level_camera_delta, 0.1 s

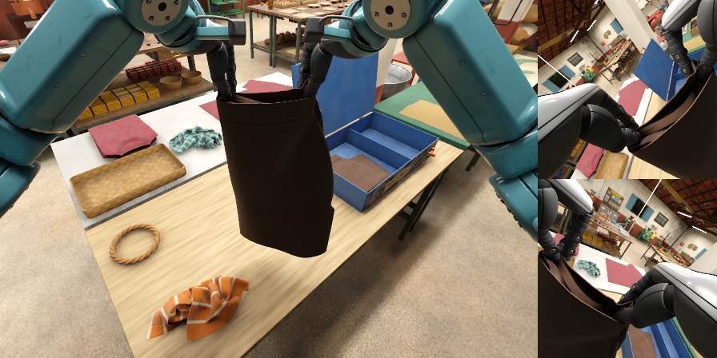R 66 198 448, -21 96 17, -17 -20 96, 0, tips 15 37 125, 21 50 125, 6 50 126. L -72 194 447, 10 98 20, -13 21 -97, 0, tips 16 -36 124, 21 -49 125, 3 -47 122. Base. Head 0 42. Camera 814, 0 67 74, 100 0 0

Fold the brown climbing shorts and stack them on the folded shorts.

R501499500500500500500t507545475i496471483m499486492 L499500500500500500500t505458477i496529483m503508496 B500500500 E500501
